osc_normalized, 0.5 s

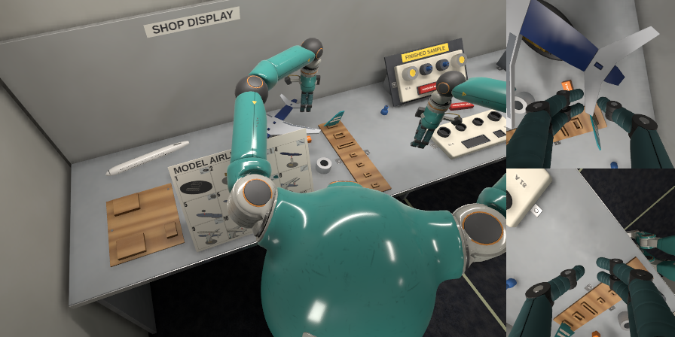R 489 -252 135, 0 0 -100, -99 17 0, 17, tips 0 -17 145, 12 16 147, -12 17 146. L 610 144 133, -1 -1 -100, 99 11 -1, 19, tips 0 18 145, 12 -18 146, -12 -17 146. Base. Camera -313 147 930, 59 14 -80, 19 -98 -3

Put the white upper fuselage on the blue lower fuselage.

[0.000, 0.000, 0.000, 0.000, 0.000, 0.000, 0.73, 0.000, 0.000, 0.000, 0.000, 0.000, 0.000, 0.000, 0.000, 0.000, -0.006, -0.004, 0.059, 0.000, 0.000, 0.000, 0.56, 0.000, 0.010, -0.002, 0.000, 0.000, 0.000, 0.000, -0.006, -0.001, 0.000, 0.000, 0.000]
